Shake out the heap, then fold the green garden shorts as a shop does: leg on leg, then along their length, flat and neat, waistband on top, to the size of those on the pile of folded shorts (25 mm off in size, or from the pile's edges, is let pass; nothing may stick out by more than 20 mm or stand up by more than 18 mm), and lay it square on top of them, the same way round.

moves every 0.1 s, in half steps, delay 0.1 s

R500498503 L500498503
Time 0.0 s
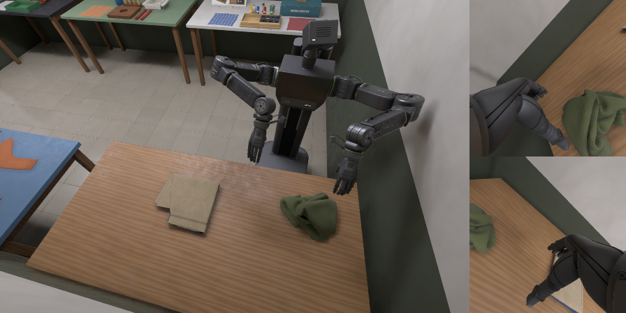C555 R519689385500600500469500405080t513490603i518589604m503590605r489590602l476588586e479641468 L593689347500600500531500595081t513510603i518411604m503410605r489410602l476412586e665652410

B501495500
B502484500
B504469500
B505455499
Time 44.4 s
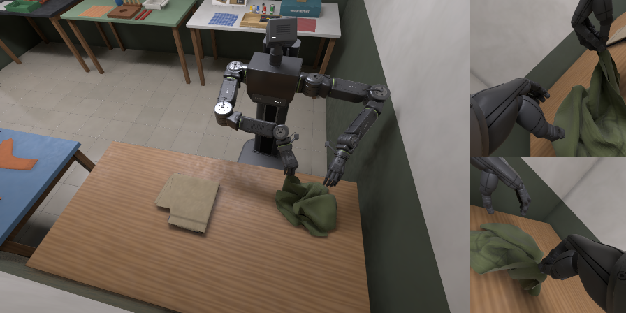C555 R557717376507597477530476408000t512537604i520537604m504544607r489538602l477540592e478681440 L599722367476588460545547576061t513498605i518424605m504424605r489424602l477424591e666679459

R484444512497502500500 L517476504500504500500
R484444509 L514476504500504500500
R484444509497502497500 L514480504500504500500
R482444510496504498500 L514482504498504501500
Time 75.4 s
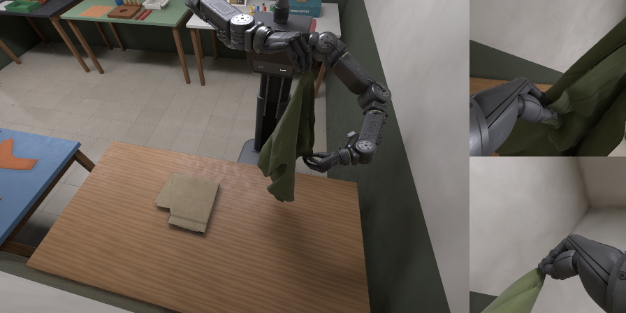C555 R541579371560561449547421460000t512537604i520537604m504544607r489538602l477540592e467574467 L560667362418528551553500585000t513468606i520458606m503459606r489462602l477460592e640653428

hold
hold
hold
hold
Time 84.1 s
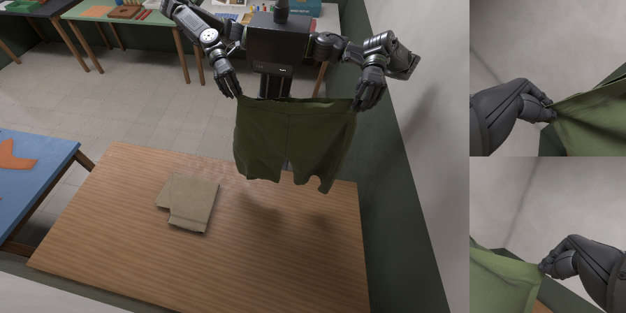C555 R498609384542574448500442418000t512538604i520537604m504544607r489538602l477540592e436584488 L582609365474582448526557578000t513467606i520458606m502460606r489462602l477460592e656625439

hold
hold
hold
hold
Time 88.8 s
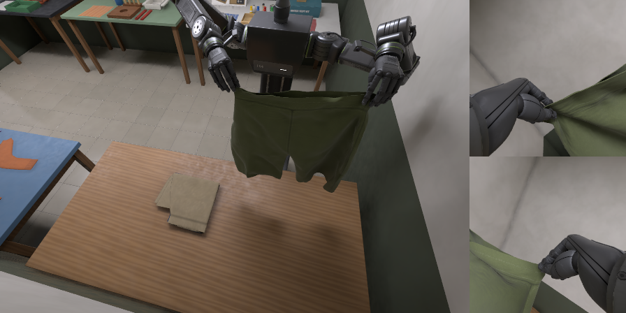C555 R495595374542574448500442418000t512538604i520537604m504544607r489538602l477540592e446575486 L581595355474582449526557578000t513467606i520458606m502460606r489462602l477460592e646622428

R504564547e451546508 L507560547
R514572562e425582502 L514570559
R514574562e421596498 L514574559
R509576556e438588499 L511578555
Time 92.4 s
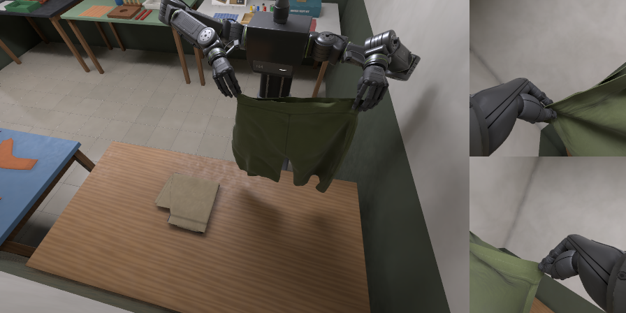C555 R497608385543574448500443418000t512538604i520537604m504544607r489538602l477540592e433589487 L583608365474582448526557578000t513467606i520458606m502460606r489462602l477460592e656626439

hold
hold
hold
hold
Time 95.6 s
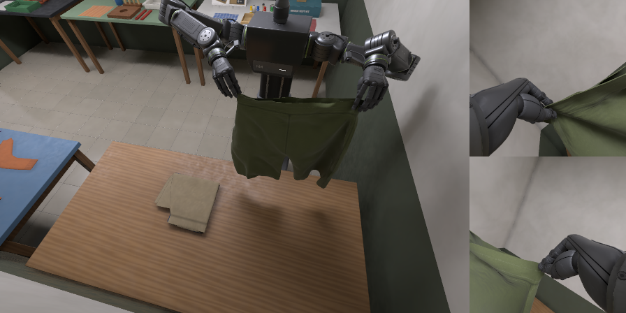C555 R497608385543574448500443418000t512538604i520537604m504544607r489538602l477540592e433589487 L583608365474582448526557578000t513467606i520458606m502460606r489462602l477460592e656626439

hold
hold
hold
hold
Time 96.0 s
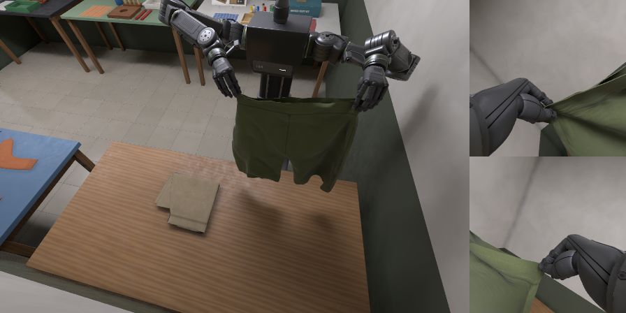C555 R497608385543574448500443418000t512538604i520537604m504544607r489538602l477540592e433589487 L583608365474582448526557578000t513467606i520458606m502460606r489462602l477460592e656626439

hold
hold
B499500500
B492499500
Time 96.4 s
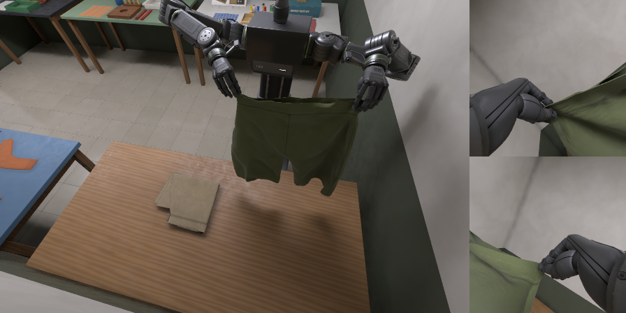C555 R497608385543574448500443418000t512538604i520537604m504544607r489538602l477540592e433589487 L583608365474582448526557578000t513467606i520458606m502460606r489462602l477460592e656626439

B479498500
B463497500
B450496500
B442495500
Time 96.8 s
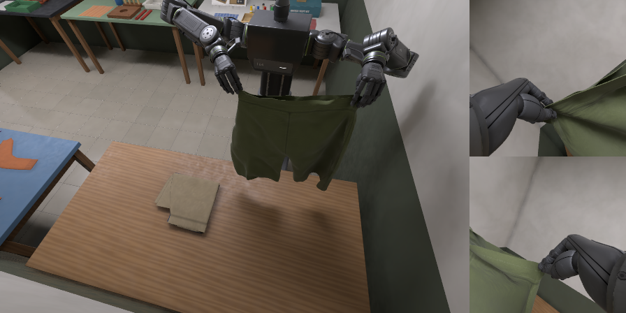C555 R499609393543574449500443418000t512538604i520537604m504544607r489538602l477540592e434589496 L585609373474582449526557578000t513467606i520458606m502460606r489462602l477460592e658626447

B440494500
B442494500
B449495500
B461497500
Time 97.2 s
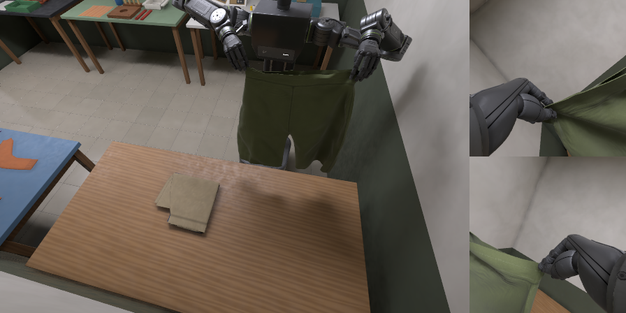C555 R505608421543574448500442418000t512538604i520537604m504544607r489538602l477540592e440589519 L592608401474581448526558578000t513467606i520458606m502460606r489462602l477460592e664626471

B475498500
hold
hold
hold
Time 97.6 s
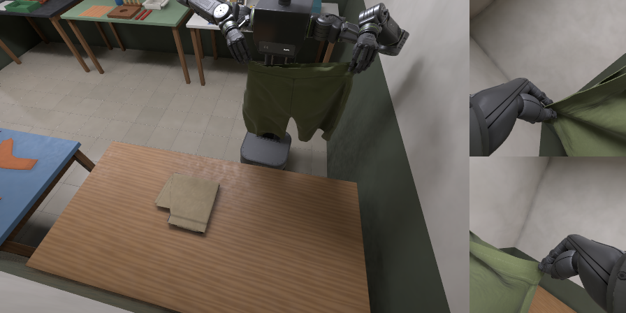C555 R507608429543574448500443418000t512538604i520537604m504544607r489538602l477540592e443589530 L594608409474581448526558578000t513467606i520458606m502460606r489462602l477460592e666626482

hold
hold
hold
hold
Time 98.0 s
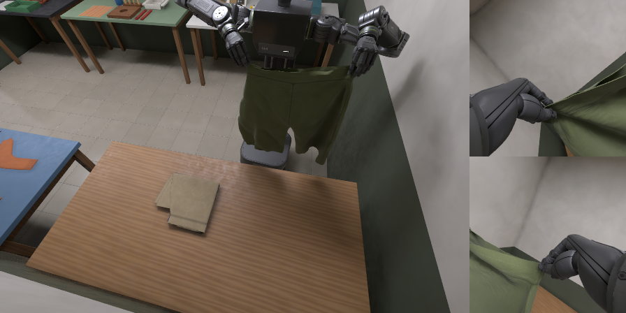C555 R507608428543574448500443418000t512538604i520537604m504544607r489538602l477540592e443589530 L593609408474582448526557578000t513467606i520458606m502460606r489462602l477460592e666626482

hold
hold
hold
hold
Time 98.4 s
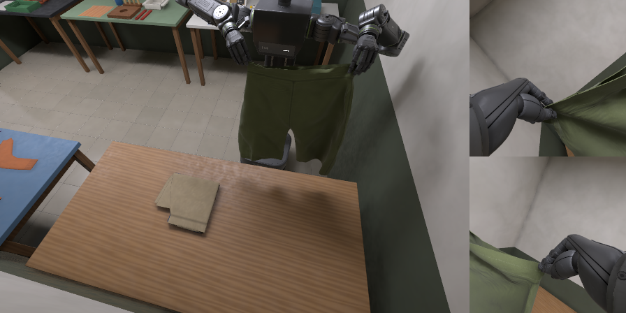C555 R507609428543574448500443418000t512538604i520537604m504544607r489538602l477540592e443589530 L593609408474582448526557578000t513467606i520458606m502460606r489462602l477460592e666626482

hold
hold
L500498506
hold
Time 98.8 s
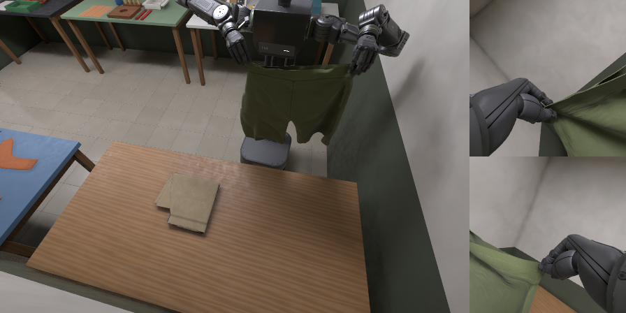C555 R507608428543574448500443418000t512538604i520537604m504544607r489538602l477540592e443589530 L593608408474582448526557578000t513467606i520458606m502460606r489462602l477460592e666626482

hold
hold
hold
hold
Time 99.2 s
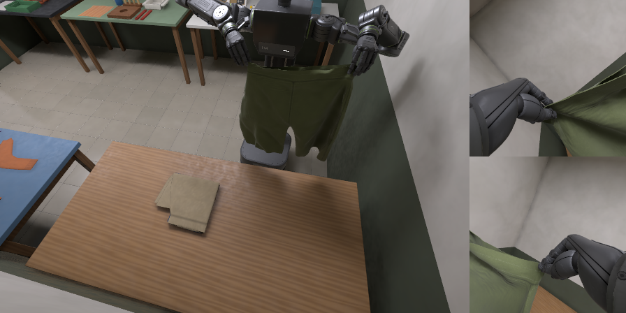C555 R507609428543574448500443418000t512538604i520537604m504544607r489538602l477540592e443589530 L593609408474582448526557578000t513467606i520458606m502460606r489462602l477460592e666626482

hold
hold
hold
hold
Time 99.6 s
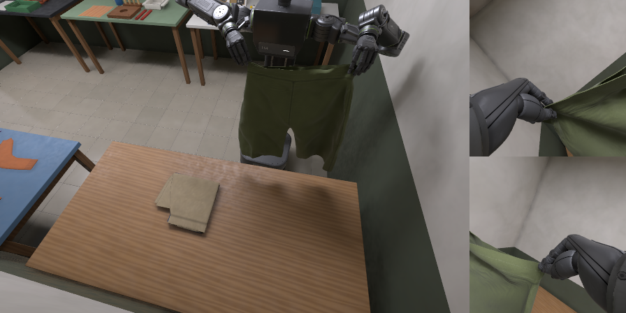C555 R507608428543574448500443418000t512538604i520537604m504544607r489538602l477540592e443589530 L593609408474582448526557578000t513467606i520458606m502460606r489462602l477460592e666626482

hold
hold
hold
hold
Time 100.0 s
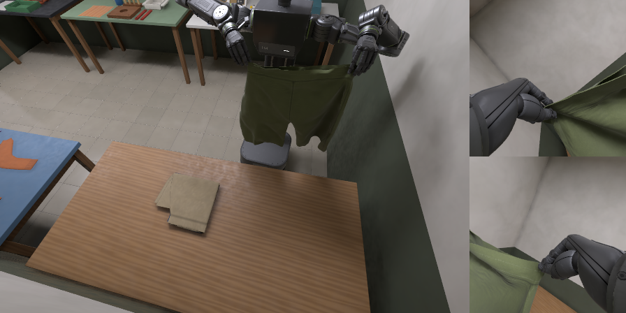C555 R507608428543574448500443418000t512538604i520537604m504544607r489538602l477540592e443589530 L593609408474582448526557578000t513467606i520458606m502460606r489462602l477460592e666626482

hold
hold
hold
hold
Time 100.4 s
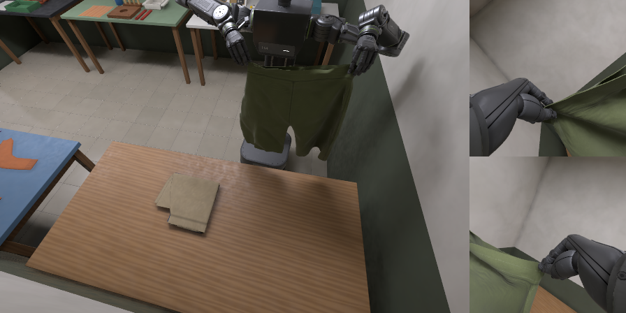C555 R507608428543574448500443418000t512538604i520537604m504544607r489538602l477540592e443589530 L593609408474582448526557578000t513467606i520458606m502460606r489462602l477460592e666626482

hold
hold
hold
hold
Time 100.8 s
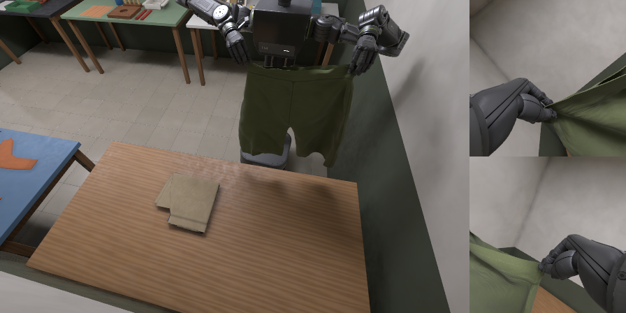C555 R507608428543574448500443418000t512538604i520537604m504544607r489538602l477540592e443589530 L593609408474582448526557578000t513467606i520458606m502460606r489462602l477460592e666626482

hold
hold
hold
hold
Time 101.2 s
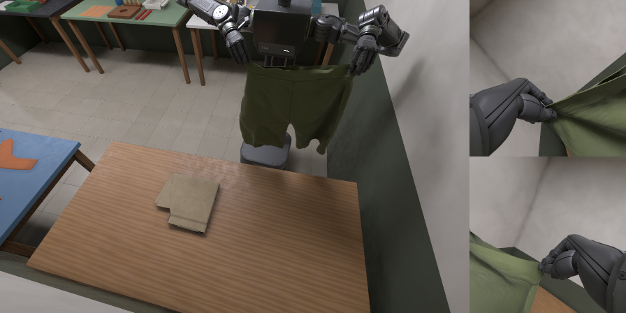C555 R507608428543574448500443418000t512538604i520537604m504544607r489538602l477540592e443589530 L593609408474582448526557578000t513467606i520458606m502460606r489462602l477460592e666626482

hold
hold
hold
hold
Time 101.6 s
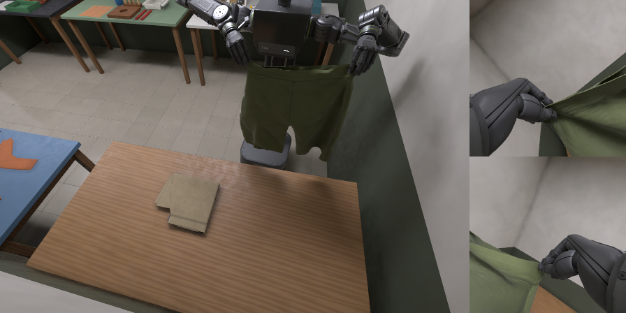C555 R507608428543574448500443418000t512538604i520537604m504544607r489538602l477540592e443589530 L593609408474582448526557578000t513467606i520458606m502460606r489462602l477460592e666626482

hold
hold
hold
hold
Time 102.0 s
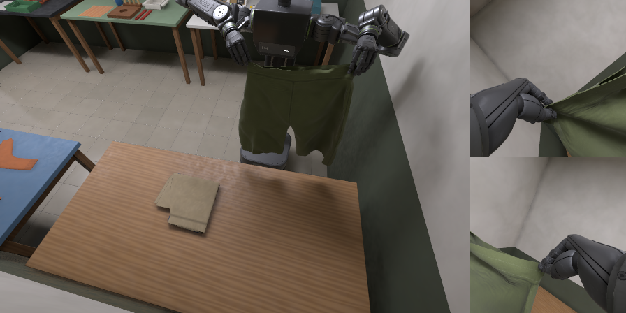C555 R507608428543574448500443418000t512538604i520537604m504544607r489538602l477540592e443589530 L593609408474582448526557578000t513467606i520458606m502460606r489462602l477460592e666626482

hold
hold
hold
hold
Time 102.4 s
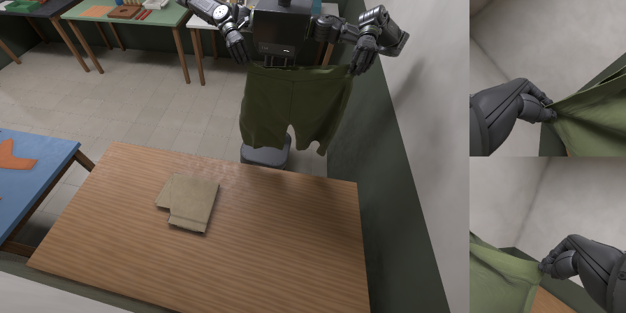C555 R507608428543574448500443418000t512538604i520537604m504544607r489538602l477540592e443589530 L593609408474582448526557578000t513467606i520458606m502460606r489462602l477460592e666626482

hold
hold
hold
hold
